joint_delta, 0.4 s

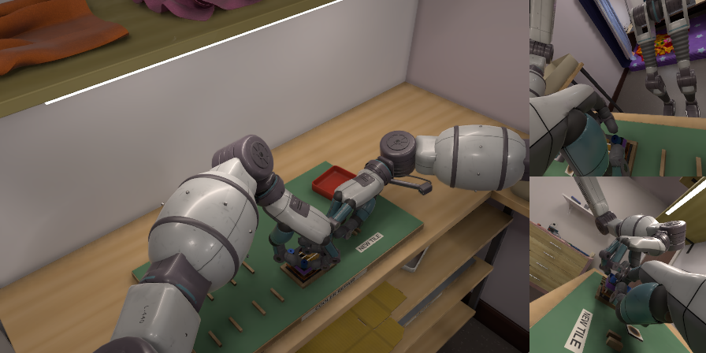R joints 53 45 -51 90 130 -56 -87, 620 -92 25, -1 61 -79, 1 79 61, 0, tips 45 96 117, 40 136 150, 8 50 80. L joints 80 32 -74 93 102 -87 -84, 585 28 64, 0 0 -100, 77 63 0, 11, tips 24 -36 133, 27 -80 135, 9 -54 93. Torso joints 503. Base. Camera 135 471 799, 61 -48 -63, -64 -77 -3

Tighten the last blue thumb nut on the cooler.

R510503486504474510514500t500500500i498474506m500500500 L496540519549489581641501t500500500i500500500m500500500 T499 B500500500
